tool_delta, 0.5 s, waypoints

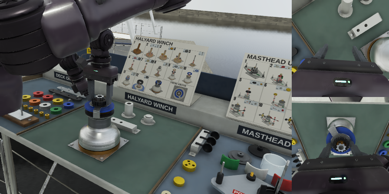R -136 315 748, 0 100 0, -91 0 41, 61. L -210 418 950, 39 91 17, 39 1 -92, 80. Base. Camera 501, 3 37 93, 100 -8 0

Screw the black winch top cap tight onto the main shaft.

R510485458500500500524 L500500500 B500501500
